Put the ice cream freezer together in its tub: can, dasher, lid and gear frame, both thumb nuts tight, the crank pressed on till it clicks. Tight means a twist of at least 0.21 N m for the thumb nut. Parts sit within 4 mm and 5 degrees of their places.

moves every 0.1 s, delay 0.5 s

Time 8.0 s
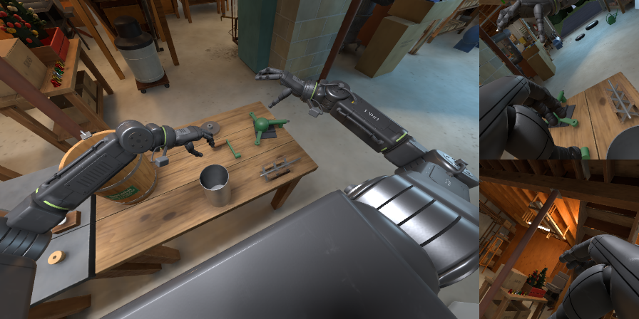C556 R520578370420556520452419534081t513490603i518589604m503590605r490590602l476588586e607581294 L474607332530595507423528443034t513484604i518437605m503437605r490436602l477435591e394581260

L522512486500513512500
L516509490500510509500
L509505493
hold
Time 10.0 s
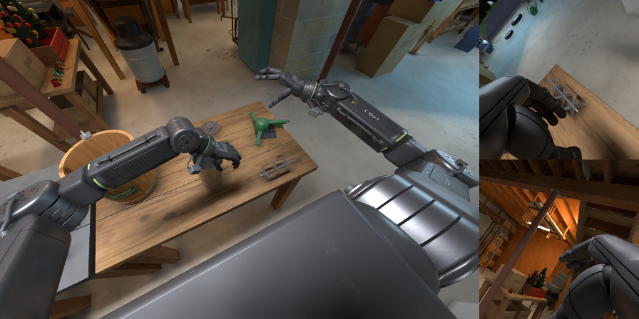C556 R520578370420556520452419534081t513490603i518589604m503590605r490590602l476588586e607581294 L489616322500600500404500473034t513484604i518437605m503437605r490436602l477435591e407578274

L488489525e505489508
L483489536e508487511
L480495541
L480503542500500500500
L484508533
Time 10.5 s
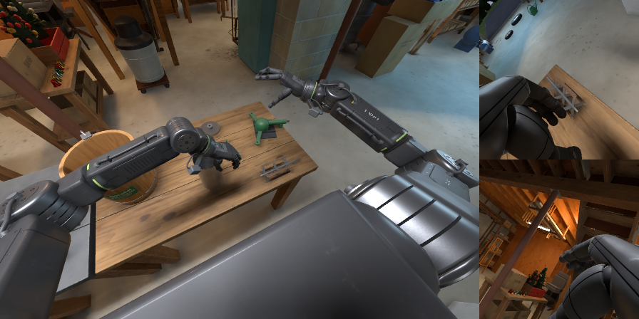C556 R520578370420556520452419534081t513490603i518589604m503590605r490590602l476588586e607581294 L489616323500600500404500473034t513484604i518437605m503437605r490436602l477435591e407577274

L488509524
R500499498 L493506513
hold
hold
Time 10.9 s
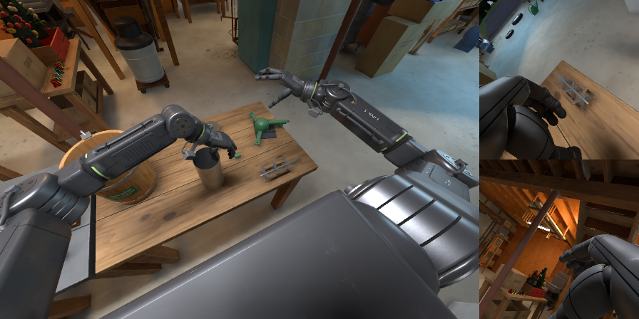C556 R520578370420556520452419534081t513490603i518589604m503590605r490590602l476588586e607581294 L484613335500600500404500473034t513484604i518437605m503437605r490436602l477435591e410574278

hold
hold
L499507499
L499515499
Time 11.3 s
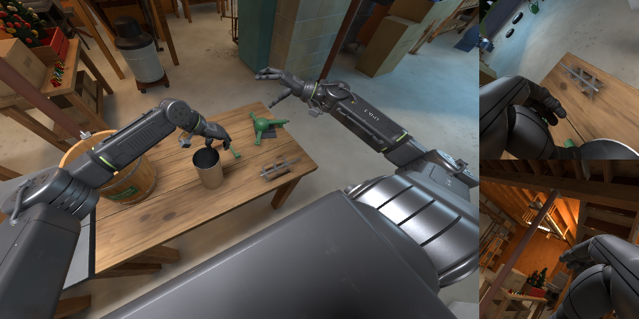C556 R520578370420556520452419534081t513490603i518589604m503590605r490590602l476588586e607581294 L480616342500600499404500473034t513484604i518437605m503437605r490436602l477435591e413575279

L499523499500501499500
L499525498
L500524498
L500522498
L500520498
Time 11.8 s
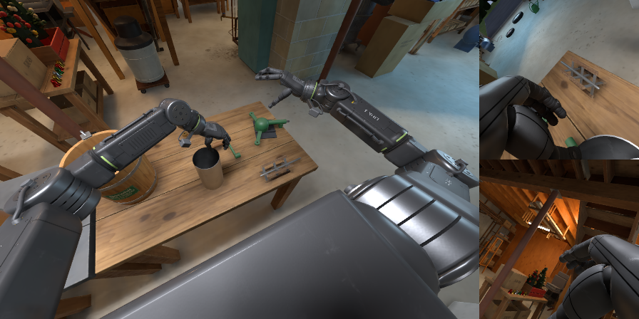C556 R520578370420556520452419534081t513490603i518589604m503590605r490590602l476588586e607581294 L480617343500600500404500473034t513484604i518437605m503437605r490436602l477435591e413576279

L499520498
L499518499
L499516498
L500510499
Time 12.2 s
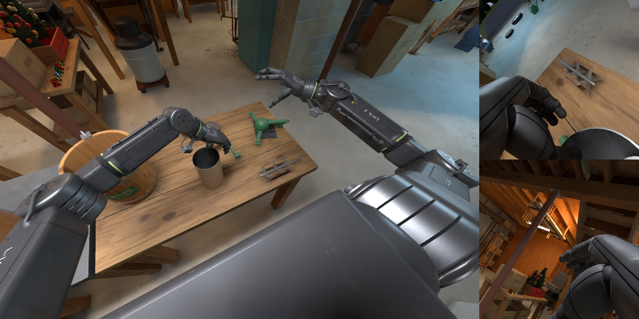C556 R520578370420556520452419534081t513490603i518589604m503590605r490590602l476588586e607581294 L480625343501600500403501474034t513484604i518437605m503437605r490436602l477435591e415580278

L500505499
hold
hold
hold
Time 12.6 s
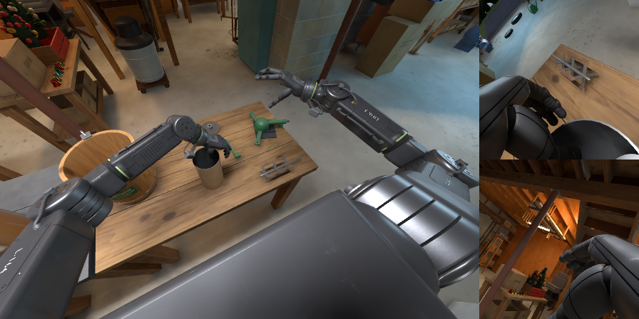C556 R520578370420556520452419534081t513490603i518589604m503590605r490590602l476588586e607581294 L480631343501600500404501474034t513484604i518437605m503437605r490436602l477435591e416583277

Lt500495500i500504500m500505500r500505500l500506500
hold
Li500504500m500505500r500505500l500505500
Lt500496500i500504500m500505500r500505500l500505500
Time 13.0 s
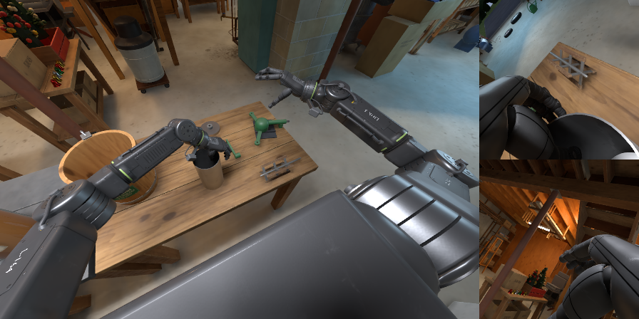C556 R520578370420556520452419534081t513490603i518589604m503590605r490590602l476588586e607581294 L480634343501600500404501474034t513484604i518437605m503437605r490436602l477435591e416584277

Lt500496500i500504500m500505500r500505500l500505500
Lt500496500i500504500m500505500r500505500l500505500
Lt500496500i500504500m500505500r500505500l500505500
Lt500496500i500504500m500505500r500505500l500505500
Lt500496500i500504500m500505500r500505500l500505500
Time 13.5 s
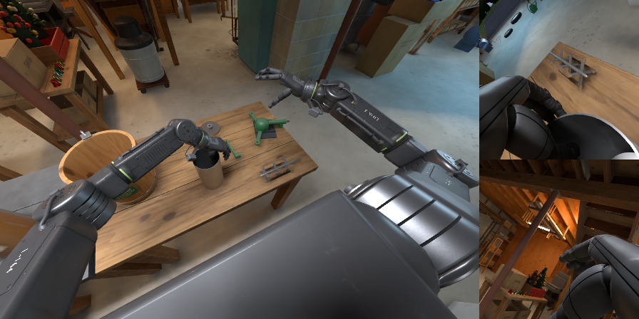C556 R520578370420556520452419534081t513490603i518589604m503590605r490590602l476588586e607581294 L480634343501600500404501474025t513480604i518442605m503443605r490442602l477441592e416584277

Lt500496500i500504500m500505500r500505500l500505500
Lt499496500i500504500m500505500r500505500l500505500
Lt499495500i500505500m500505500r500506500l500505500
Lt500495500i500505500m500504500
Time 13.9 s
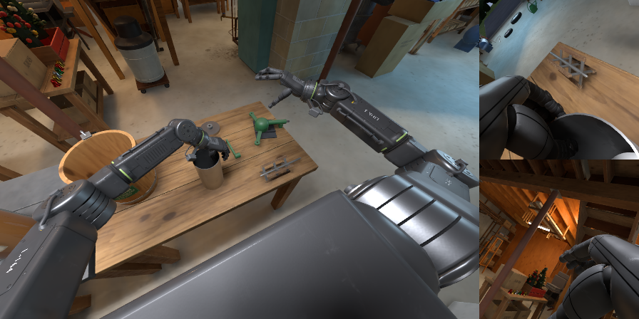C556 R520578370420556520452419534081t513490603i518589604m503590605r490590602l476588586e607581294 L480634343501600500404501474014t513475604i518447605m503449605r490448602l477448592e416584277

Lt500500499i500505500
Lt501492498i500504499m500502499r500503500l500503500
Lt502477490i499509495m500506496r500503500l500503500
Lt505465480i499516491m501510494
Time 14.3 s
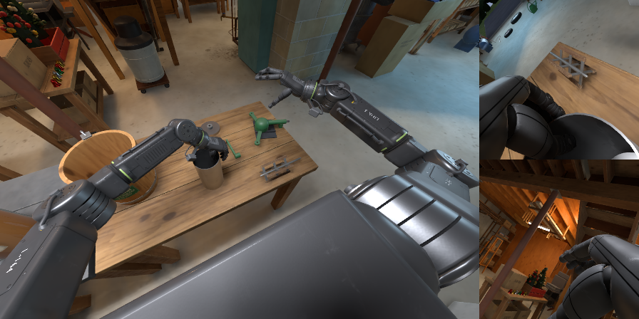C556 R520578370420556520452419534081t513490603i518589604m503590605r490590602l476588586e607581294 L480634343501600500404501474004t513470605i518452605m503455605r489454602l477454592e416584277

Lt506463476i499518489m501511493
Lt505465478i499519489m502513493r501506497
Li500520489r502507496
Li499520489m500513492
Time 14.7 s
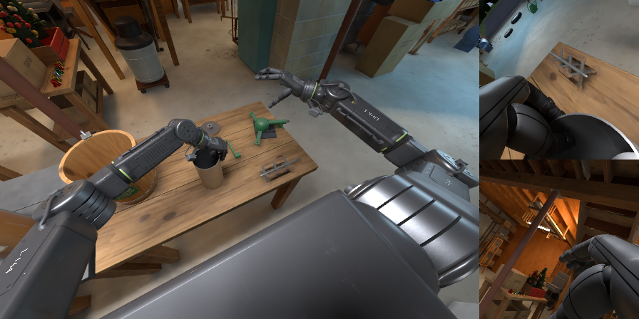C556 R520578370420556520452419534081t513490603i518589604m503590605r490590602l476588586e607581294 L480634343501600500404501474000t513469605i518457605m503458606r489459603l476458592e416584277

Lr501505498
L500497498500500501500r500503498
L500488498500500504500
L500477499499500507500e500480510
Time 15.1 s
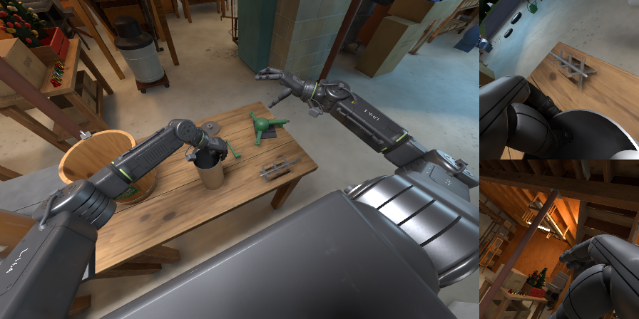C556 R520578370420556520452419534081t513490603i518589604m503590605r490590602l476588586e607581294 L480634343501600500403501474000t513465604i517456604m504457605r489461602l477459592e416584277

L501464499498500510500e502470515
L501456499496500512500r501500500
L502457499496500512500t503465478m500512493r501501500
L501464499497499511500e508469514
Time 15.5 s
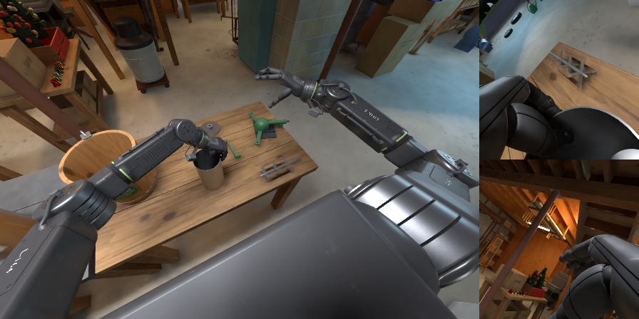C556 R520578370420556520452419534081t513490603i518589604m503590605r490590602l476588586e607581294 L480634343500600500403500474000t514466604i518456605m504458605r490463601l477459592e416583277

L501476499e506476510
hold
hold
L499497498
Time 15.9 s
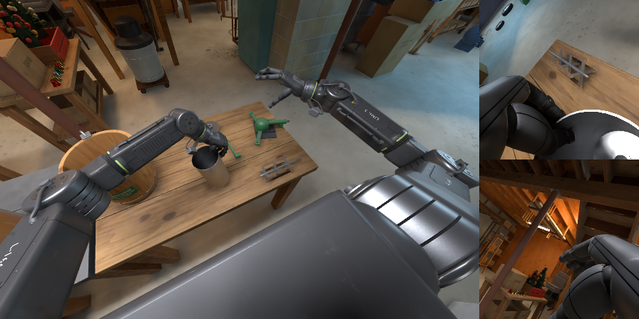C556 R520578370420556520452419534081t513490603i518589604m503590605r490590602l476588586e607581294 L480623343490599497404490474000t514466604i518456605m504458605r491464600l477459592e417574282

hold
hold
L500498498499500501500
Lt502466479i498519490r500502498
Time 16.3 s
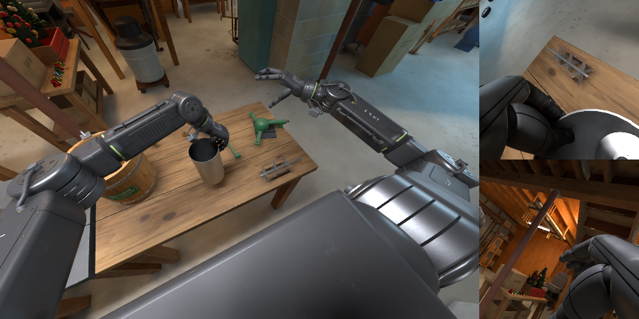C556 R520578370420556520452419534081t513490603i518589604m503590605r490590602l476588586e607581294 L480616343483598495405482474000t514466604i518456605m504458605r491464600l477459592e418568284

hold
L499498499500500501500
L497493499500499501500
L492484499500497501500
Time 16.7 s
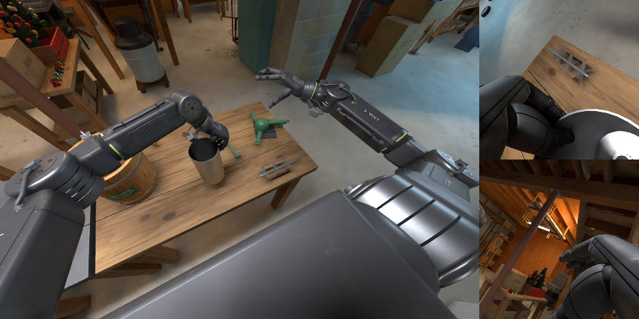C556 R520578370420556520452419534081t513490603i518589604m503590605r490590602l476588586e607581294 L480616343483598495405482474000t514466604i518456605m504458605r491464600l477459592e418568284

L486470499500493501500e487476498
L478455499500489501500e481467496
L473443499499486500500e477456493
L469436500499484500500e477451492
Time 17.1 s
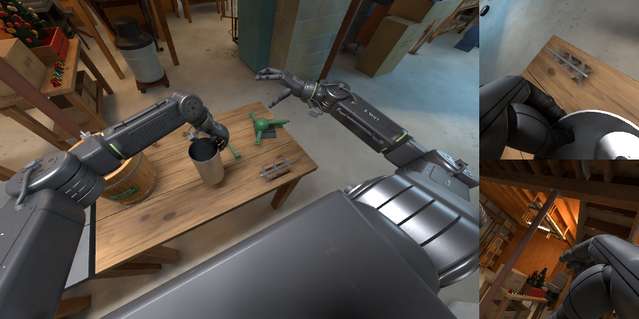C556 R520578370420556520452419534081t513490603i518589604m503590605r490590602l476588586e607581294 L480616343482598495405481474000t514466604i518456605m504458605r491465599l477459592e418568284

L467433500499482500500e479445488
L466431500499482501500e482447486
L463432500499481501500t501466479e485446484
L460434500498481501500e487446480
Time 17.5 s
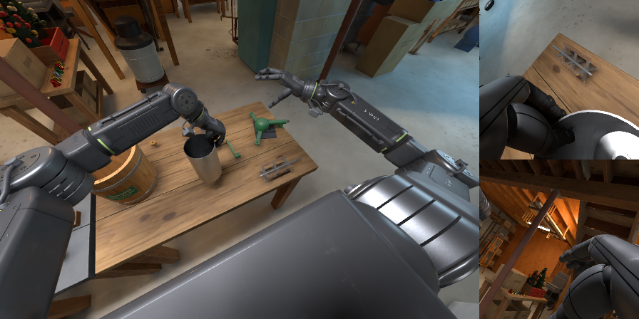C556 R520578370420556520452419534081t513490603i518589604m503590605r490590602l476588586e607581293 L475607343482598493408481466000t514466604i519456605m504458605r491465599l477459592e412559282

L454439500498479500500e488448478
L448444500498478500500e488455475
L442450501499477500500e489461475
L437458501499477501500e489470476
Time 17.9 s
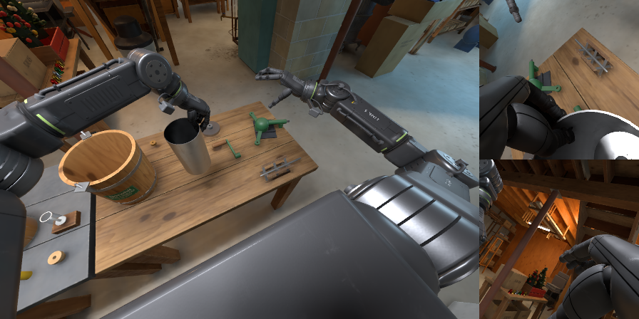C556 R520578370420556520452419534081t513490603i518589604m503590605r490590602l476588586e607580294 L465586343484598490416481449000t514466604i519456605m504458605r491465599l477459592e405542278

L433467501499477501500e490475478
L429476501499477501500e490482479
L426485501499477501500e490489483
L425493501499477501500e490497487
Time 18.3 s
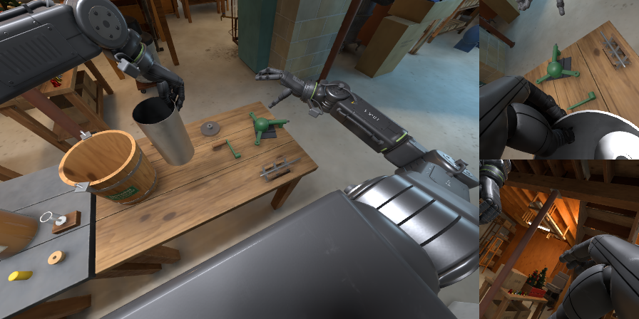C556 R520578370420556520452419534081t513490603i518589604m503590605r490590602l476588586e607581294 L450568344488598485430481432000t514466604i519456605m504458605r491465599l477459592e401527271

L424499501498478501500e492503492
L424504501498479501500e493508495
L425507501499479501500e494510499
L425509501499479501500t500466479m500513492e497512503
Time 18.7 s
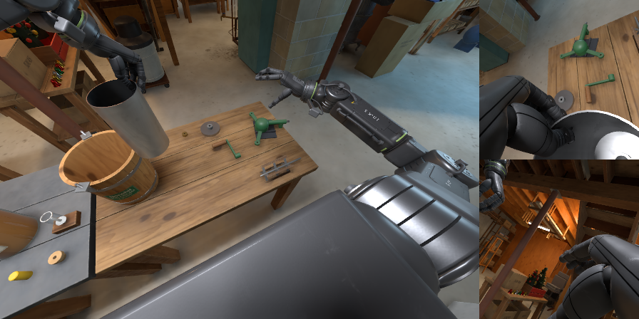C556 R520578370420556520452419534081t513490603i518589604m503590605r490590602l476588586e607581294 L429558345492598482449480416000t514466604i519456605m504458605r491465599l477459592e397521263

L426511501499479501500e501514509
L428513501499480501500e505516515
L440521500499484501500e505519515
L459532500499489501500e502519511
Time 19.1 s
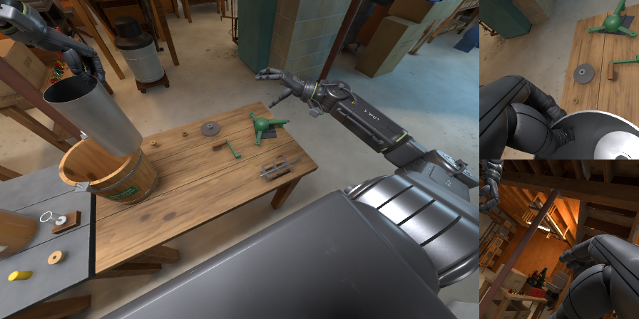C556 R520578370420556520452419534081t513490603i518589604m503590605r490590602l476588586e607581294 L405557346497598479471479407000t514466604i519456605m504458605r491465599l477459592e394522260

L477543499499494501500
L491549499
L497551498
L500551498
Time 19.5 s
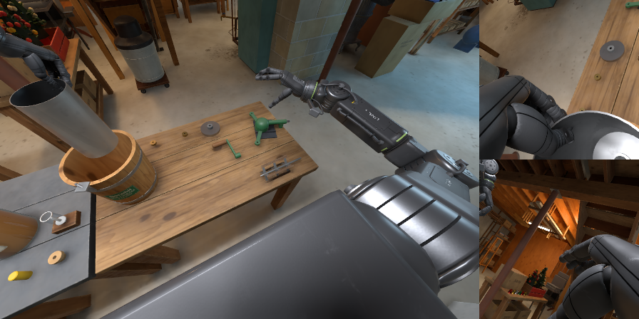C556 R520578370420556520452419534081t513490603i518589604m503590605r490590602l476588586e608581294 L382561347502598479493479403000t514466604i519456605m504458605r491465599l477459592e394527263

L501551498
L501551498
L501550498
L501550498
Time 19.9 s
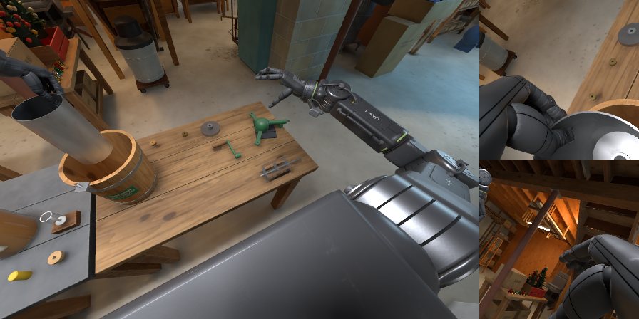C556 R520578370420556520452419534081t513490603i518589604m503590605r490590602l476588586e608581294 L374575348503598478500478402000t514466604i518456605m504458605r491465599l477459592e391533263

L501550498
L500550498
L500550498e506526507
L500550498e508526509
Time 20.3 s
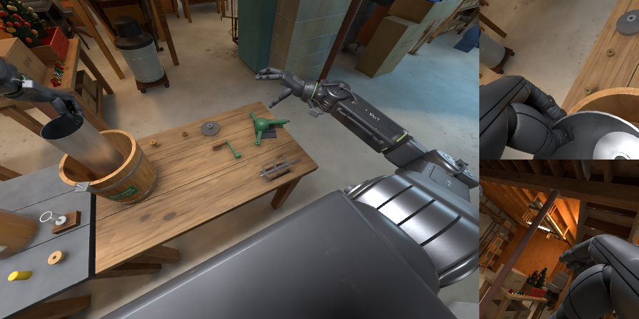C556 R520578370420556520452419534081t513490603i518589604m503590605r490590602l476588586e608581294 L374591348503598478500478402000t514466604i519456605m504458605r491465599l477459592e389541262

L501545498
L501538498
L501525498t499466479r501503498
L501514498
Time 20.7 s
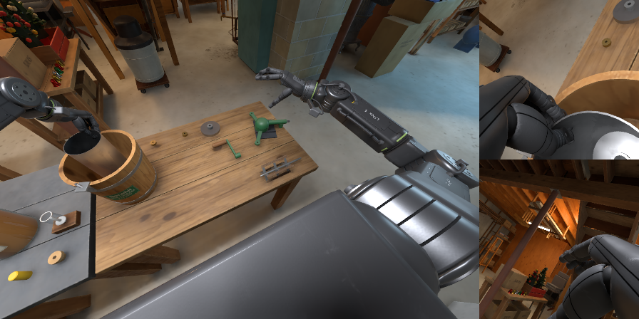C556 R520578370420556520452419534081t513490603i518589604m503590605r490590602l476588586e608581294 L374608348503598478500478402000t514466604i519456605m504458605r491465599l477459592e389550263

hold
Lr500502499
hold
hold
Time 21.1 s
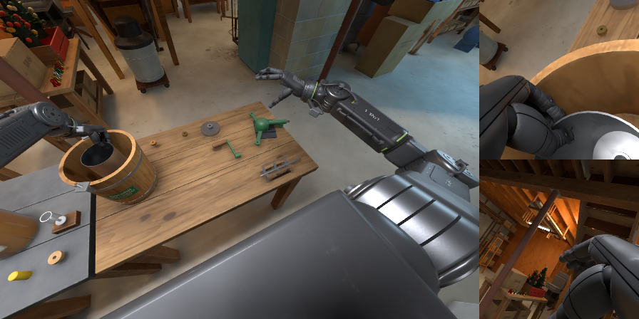C556 R520578370420556520452419534081t513490603i518589604m503590605r490590602l476588586e608581293 L374623348503598478500478402000t514466604i519456605m504458605r491465599l477459592e391557265

hold
L501497498499500499500
hold
hold
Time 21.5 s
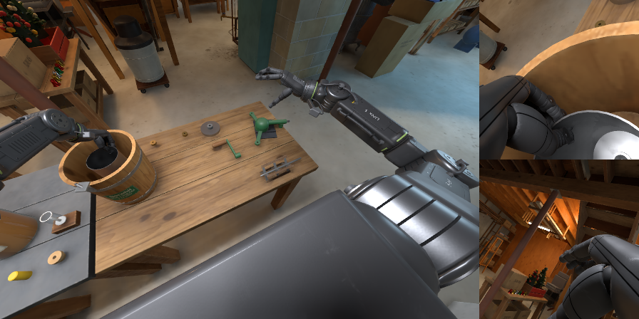C556 R520578370420556520452419534081t513490603i518589604m503590605r490590602l476588586e608581294 L374625348503598478500478402000t513466604i518456605m504458605r491464600l477459592e392558266

hold
L500498498
hold
hold
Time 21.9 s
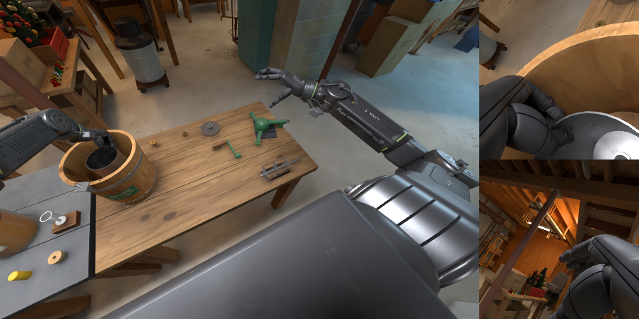C556 R520578370420556520452419534081t513490603i518589604m503590605r490590602l476588586e608581294 L374625348503597478500478402000t513466604i518456605m504458605r491464600l477459592e392558266

L501498498r500503498
L503499497
L504500496499500501500
L504501496r501504498
L503503497
L502504498
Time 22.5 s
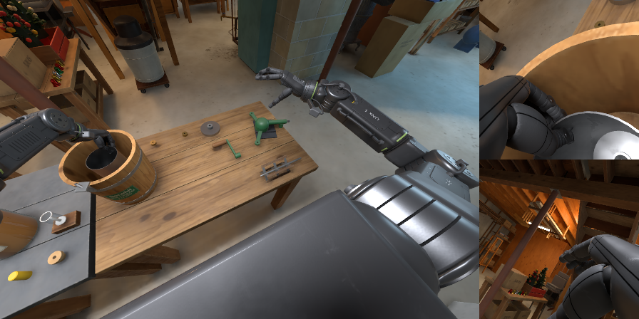C556 R520578370420556520452419534081t513490603i518589604m503590605r490590602l476588586e608581294 L374625348504597478500478402000t513466604i518456605m504458605r491464600l477459592e392558266

L501505498499500500500
L501505498
L501504498
L501502498
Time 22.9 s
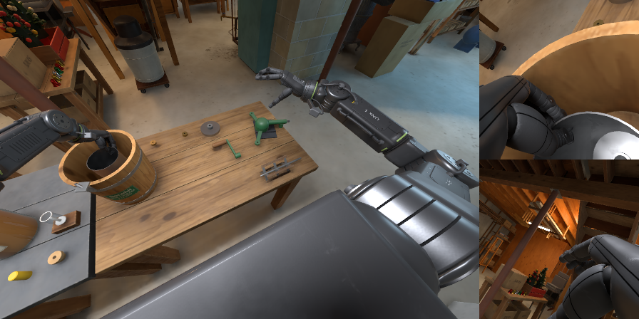C556 R520578370420556520452419534081t513490603i518589604m503590605r490590602l476588586e608581294 L375626347503597478500478403000t513466604i518456605m504458605r490465599l477459592e391558265

hold
hold
hold
L500498499
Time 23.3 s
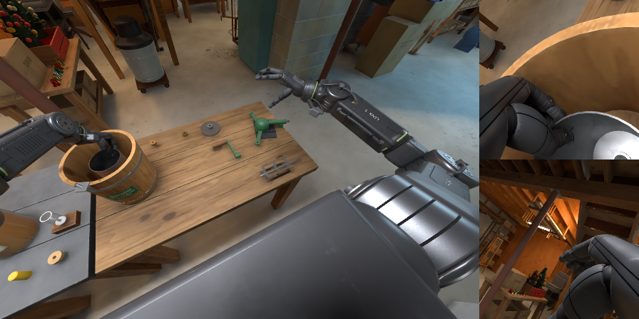C556 R520578370420556520452419534081t513490603i518589604m503590605r490590602l476588586e608581294 L375628347503597477500477403000t513466604i518456605m504458605r490466599l477459592e392559266

hold
hold
hold
hold
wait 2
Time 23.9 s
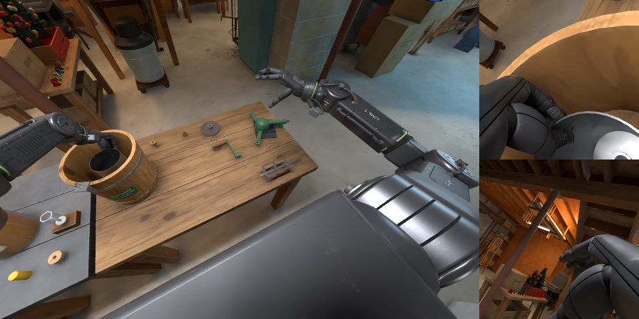C556 R520578370420556520452419534081t513490603i518589604m503590605r490590602l476588586e607581294 L375629348503597477500477403000t513466604i518456605m504458605r490466599l477459592e392560267

Lt499467480m501514492r502504498
L501499498500500500500t499475488i498513494m501510495r501503499
Lt499492497i499504498m500503498r500501500
Lt500501500i500499500m501499500r500499500l500499500
Li501498500m502497500r499497500l500498500
Lt500501499i501498500m501497500r499496500l500497500
Lt500501499i500498500m500497500l500497500
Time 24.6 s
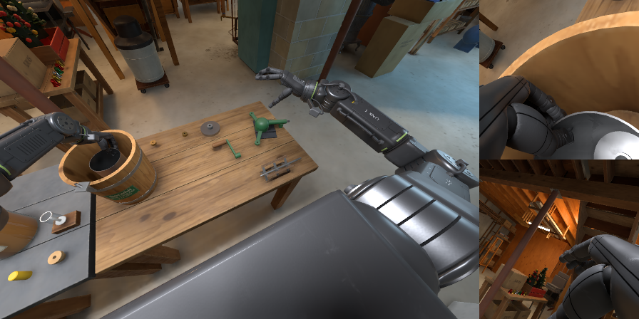C556 R520578370420556520452419534081t513490603i518589604m503590605r490590602l476588586e607581294 L375628348503597477500477403000t513467604i518456605m503459605r490466599l477459592e392560266

Lt500505499i500494500m500492500r499493500l500491500
Lt499510500i500490500m500488500r499484502l500488500
Lt499508501i499492501r500487502l501491500
Lr500490502l500492500
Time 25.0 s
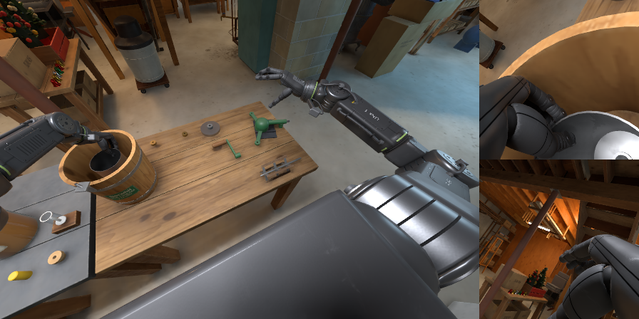C556 R520578370420556520452419534081t513490603i518589604m503590605r490590602l476588586e607581294 L375628348503597477500477403001t514469604i519454605m504456605r489463599l477457592e392560266

Lr501494501l500495500
Lm500499501
Lr501497500
Lm499499501
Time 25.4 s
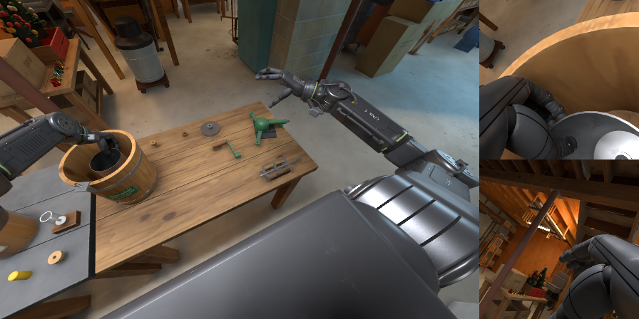C556 R520578370420556520452419534081t513490603i518589604m503590605r490590602l476588586e607581294 L375628348503597477500477403019t513477604i519445605m504445605r488450601l477446592e392560267

hold
L500499499r500498501
Lr500497501
hold
Lm501500500
L501494499
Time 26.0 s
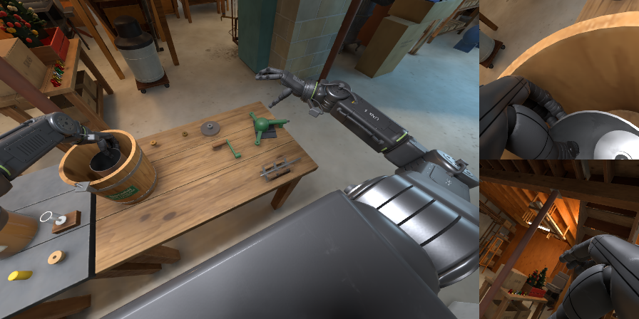C556 R520578370420556520452419534081t513490603i518589604m503590605r490590602l476588586e607581294 L375628348503597477501477403022t513479605i518444606m503443606r489444602l477441592e392560267

L501487498
L501477498
L501469498r500498500
L500461498
L500456498r500501500
L500448493
L501441486500500500500e488465482
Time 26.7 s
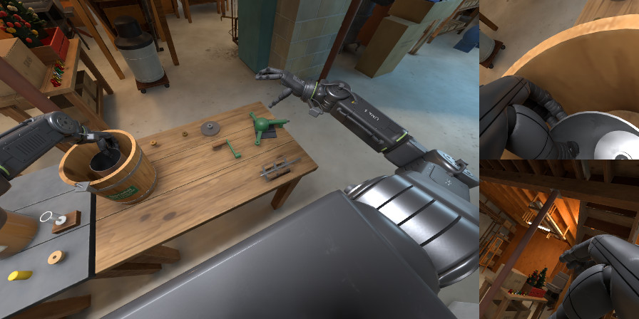C556 R520578370420556520452419534081t513490603i518589604m503590605r490590602l476588586e607581294 L375627348503597477501477403022t513479605i518444606m504443606r489443603l477441592e391558266

L502446470e480463466
L502460451
L503476437
L503486431
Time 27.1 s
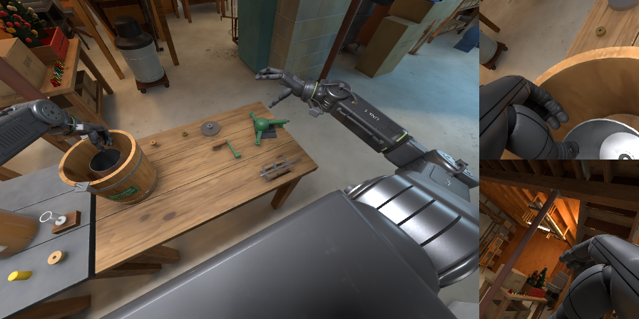C556 R520578370420556520452419534081t513490603i518589604m503590605r490590602l476588586e607581294 L375614347503597477500477403022t513479605i518444606m504443606r489442603l477441592e389551263

L503492438
L503495451
L503497468
L502499482
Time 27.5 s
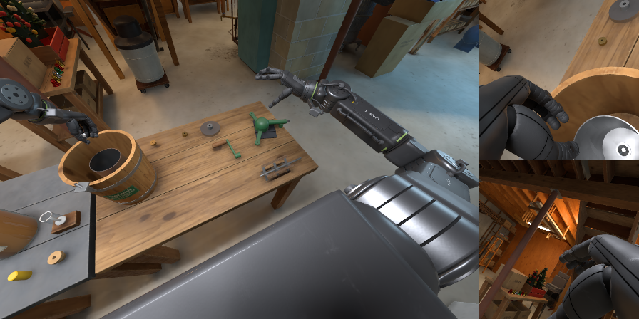C556 R520577370420556520452419534081t513490603i518589604m503590605r490590602l476588586e607580294 L375599338502597478501478403022t513479605i518444606m504443606r489443603l477441592e381540248

hold
hold
hold
hold
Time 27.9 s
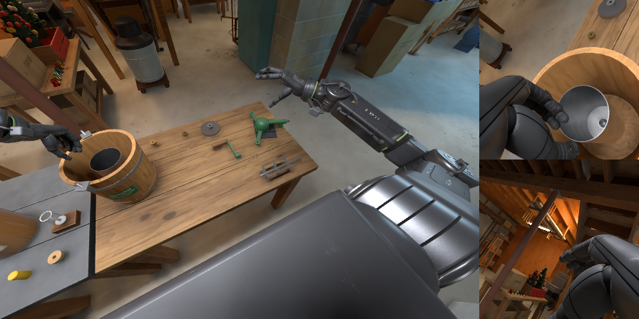C556 R520577370420556520452419534081t513490603i518589604m503590605r490590602l476588586e608580294 L376596320502598478501478402022t513479605i518444606m504443606r489443603l477441592e375539232

hold
Ri501500500r500491501l500498501
Rm501500500r500464495l502480506
Ri502500500m502500500r502447473l505455497
